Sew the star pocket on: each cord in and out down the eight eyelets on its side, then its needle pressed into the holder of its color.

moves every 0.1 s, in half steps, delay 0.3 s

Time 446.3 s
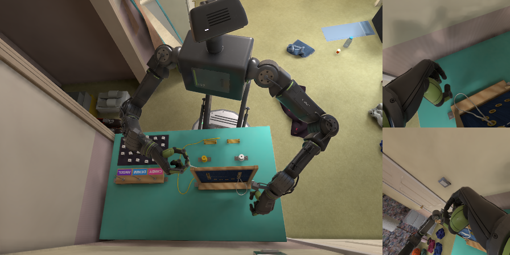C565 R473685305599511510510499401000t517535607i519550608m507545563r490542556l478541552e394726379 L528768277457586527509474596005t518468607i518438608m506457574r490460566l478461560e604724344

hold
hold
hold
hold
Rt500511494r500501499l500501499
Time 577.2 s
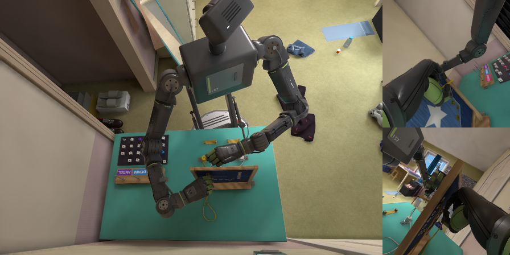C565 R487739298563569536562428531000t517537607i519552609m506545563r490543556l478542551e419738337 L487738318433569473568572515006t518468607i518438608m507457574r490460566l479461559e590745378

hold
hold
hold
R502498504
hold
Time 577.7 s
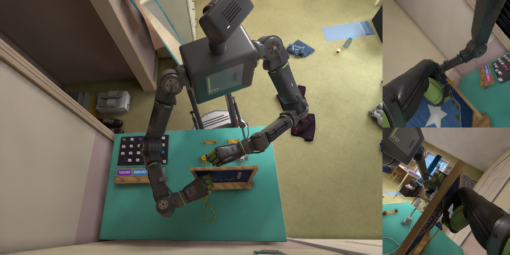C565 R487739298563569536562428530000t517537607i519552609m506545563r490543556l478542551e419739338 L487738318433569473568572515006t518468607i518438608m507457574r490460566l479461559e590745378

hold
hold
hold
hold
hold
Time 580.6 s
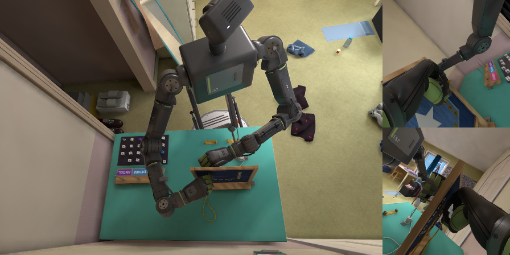C565 R487739298563569536562428530000t518538607i519552609m506545563r490543556l478542551e419739338 L478742314435568467567572516000t518462605i519448607m507457572r490460563l479461557e583748376

Lm500500497l500500498
hold
Lt501491495m500500497r500499498l500499498
Rt501508496i502491493
Rt501503499i501497498
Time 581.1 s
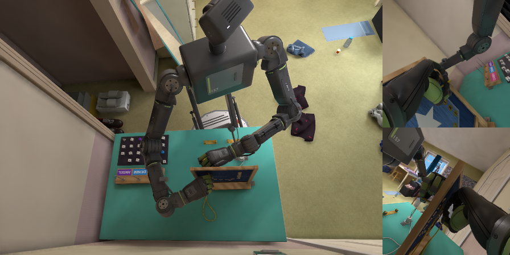C565 R487739298563569536562428530000t518538607i519552609m506545563r490543556l478542551e419739338 L478742314435568467567572516000t518463606i521449608m507457567r490460559l479460553e583748376

Rt500499500i500501500 Lt502491495m500499499r500499499l500499500
Rt500496500i499503500
Rt500494501i499505500 Lt502490494i500508494r500499499l500499500
Rt500492501i499510499m500500502r500499502l501498503
Rt500497499i499508499m500497505r500498506l501497505
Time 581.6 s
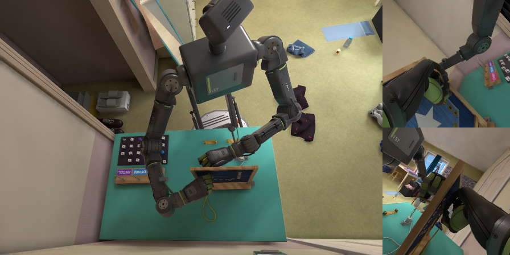C565 R487739298563569536562428530000t518537607i519553609m506545563r490543556l478542551e419739338 L478742314435568467567572516000t518463606i521449608m507456564r490458557l478459552e583748376

Rt500500499m500500506r500499504l500499503
Rt500502499i500501500m500499508r500499503l500499505
Rm500500506r500500502 Lm500499499r500499499l500500499
R499496502m500500502l501499504
R492488497m500500502r500500502
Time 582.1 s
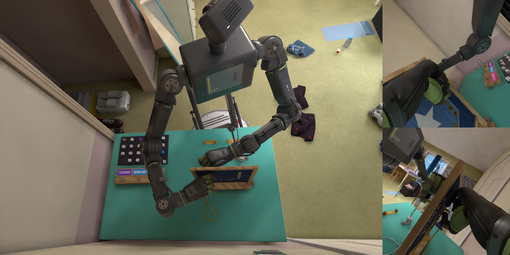C565 R487739298563569536562428530007t518532607i518562608m506544568r490541561l478540555e419739338 L477742314435568467567572516000t518462606i519448608m507456564r490458557l478458552e583748376

R485478490m500500502r500500502 L501498506
R481470479r500500502 L497498522
R480468469502502501500r500500502l500500501 L491500540
R483474466505508503500 L486500554
R485484470510516507500 L487496560503498500500
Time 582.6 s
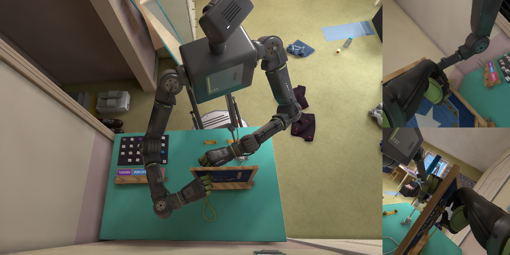C565 R484735295563569536562428530006t518532607i518562608m506543574r490541564l479539559e419736336 L477742316435568467567572516000t518462606i519448608m507455563r490457556l478458551e583748376

R483496478516526512500 L505476545514498505500
R485504487524536515500 L527452524525496513500
R485510490527540517500 L547430509534494517500
R485512490527542517500e448500539 L559418500542494520500
R487510491526542516500e447494540 L566412493547494521500
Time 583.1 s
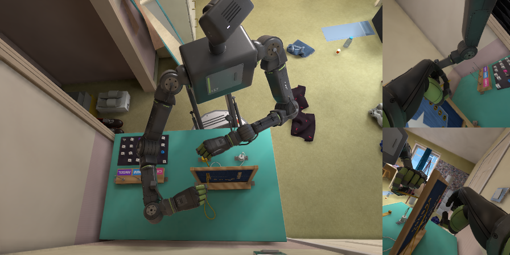C565 R480732287564569533570430513006t518532607i518562608m506544574r490541565l478539560e417733334 L476738327433568471565573522000t518462606i519448608m507455563r490457556l478458551e582753382

R486510492526542516500 L567412489548494522500
R486510492527544517500 L568414487547494524500
R485510494527544517500 L569418483547494524500
R486510495526542516500 L571420480548494522500
R486510495526542516500 L572422475548494522500
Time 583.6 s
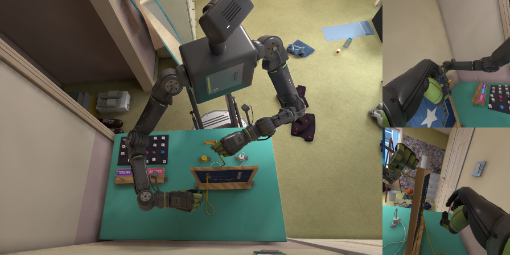C565 R476736284565572526576444466006t518532607i518562608m506544574r490541565l478539560e404732345 L492716326422562494549567555000t518462606i519448608m507455563r490457556l478458551e589748380

R486510495527542517500 L573426471547494524500
R487508498527542517500 L575430467547494524500
R487508498527542517500 L574434465550494523500
R487508501527542517500 L572440461550492523500t502491496i502509494l501500500
R487508501527542517500 L566452456550492523500
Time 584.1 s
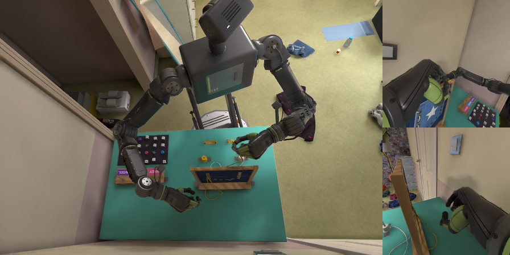C565 R472739281562576519560469427006t518532607i518562608m506544574r490541565l478539560e391725353 L511695319410542514533544584000t518462606i519448608m507455563r490457556l478458551e596739376

R489508502528542515500 L558466453550494523500
R489510502527542514500 L539494456544494521500
R489508502524538515500 L520520462537494517500
R492504501519530511500 L500532476525496510500
R496502502513520507500 L491530489513498507500
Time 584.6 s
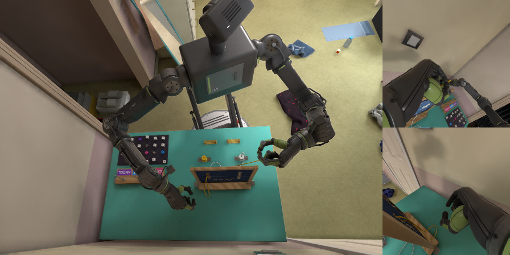C565 R468743281557581516529499404006t518532607i518562608m506544574r490541565l478539560e385712355 L528682306403513521522506597000t518462606i519448608m507455563r490457556l478458551e601730372

R498502503507510505500 L491520499
hold
R502496504
R502496504500500500500 L503498502500500500500
hold
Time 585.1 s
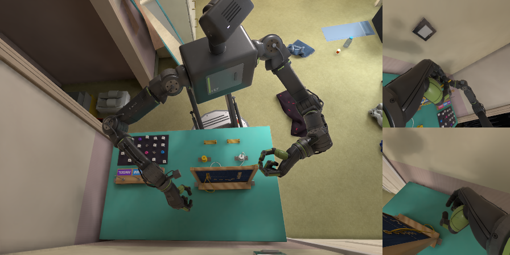C565 R466745281554583515508513401006t518532607i518562608m506544574r490541565l478539560e385711354 L528688301402502520520491598000t518462606i519448608m507455563r490457556l478458551e600733373

hold
hold
hold
hold
hold
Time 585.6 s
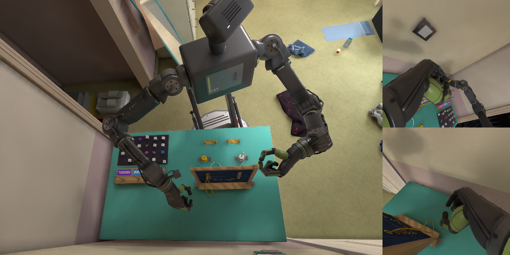C565 R466745281554583515508513401006t518532607i518562608m506544574r490541565l478539560e385711354 L528688301402502520520491598000t518462606i519448608m507455563r490457556l478458551e600733373

hold
hold
hold
hold
hold
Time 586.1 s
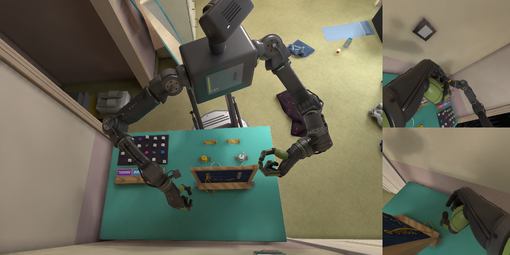C565 R466745281554583515508513401006t518532607i518562608m506544574r490541565l478539560e385711354 L528688301402502520520491598000t518462606i519448608m507455563r490457556l478458551e600733373

hold
hold
L500500507489500505500
L497504510480500510500
L496506512478502514500
L497506510479502512500
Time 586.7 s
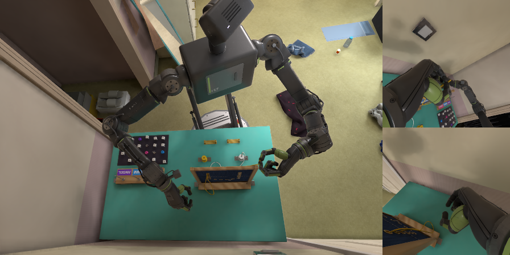C565 R466745281554583515508513401006t518532607i518562608m506544574r490541565l478539560e385711354 L528688301402502520520492598000t518462606i519448608m507455563r490457556l478458551e600733373

L500512507487500508500
L502518504
L503526502
L504536501
L504550501t500492497i502510493
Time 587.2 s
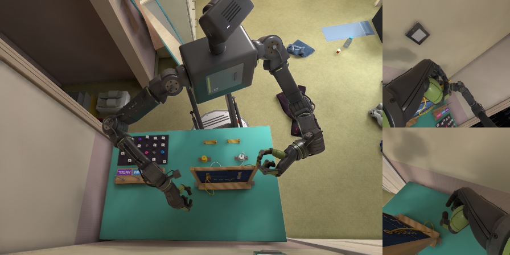C565 R466745281554583515508513401006t518532607i518562608m506544574r490541565l478539560e385711354 L527692303402496521520509597000t518462606i519448608m507455563r490457556l478458551e594742376

L504560498
L505564496
L505564496501502498500
L504556498
L502546501
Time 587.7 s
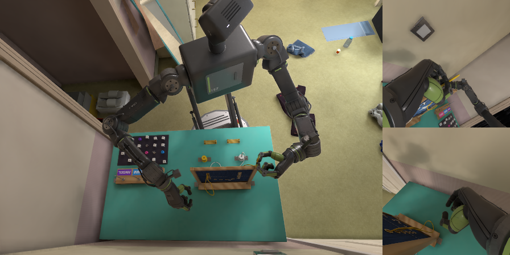C565 R466745281554583515508513401006t518532607i518562608m506544574r490541565l478539560e385711353 L528702303402496520520510597000t522462607i520448608m507455563r490457556l478458551e591747380

L503530502
hold
hold
L500512503
hold
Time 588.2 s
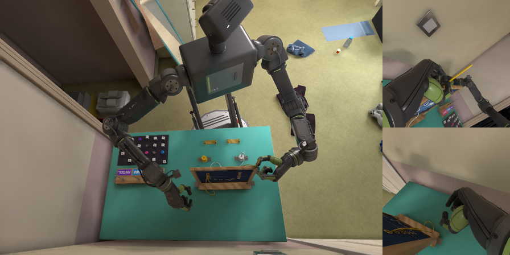C565 R466745281554583515508513401006t518532607i518562608m506544574r490541565l478539560e385711354 L528709302402496521521511597000t522462607i520448608m507455563r490457556l478458551e590749382

L502508504
L507492507502496501500
L512472511502494504500t496492496i502511492
L518440516501490508500
L522416521501488513500
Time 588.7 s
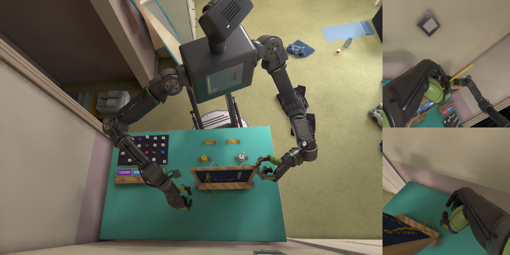C565 R466745281554583515508513401006t518532607i518562608m506544574r490541565l478539560e385711354 L528709302402496521520510597000t522462607i520448608m507455563r490457556l478458551e590749382

L527404524501488513500
L529402525501488513500
L530400524501486513500
L530400524501486513500
L530400526499488512500
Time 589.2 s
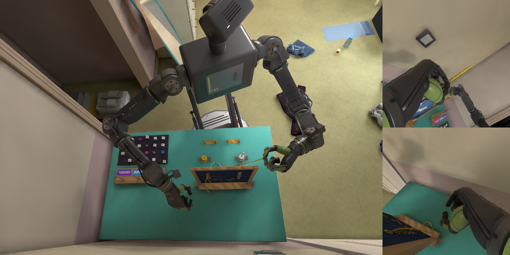C565 R466745281554583515508513401006t518532607i518562608m506544574r490541565l478539560e385711354 L534690306401487511510510599000t520462607i519448608m507455563r490457556l478458551e595747384

L532402528499490512500
L532402528502490511500
L532402528502490511500
L532400528500490510500
L532402528500490510500
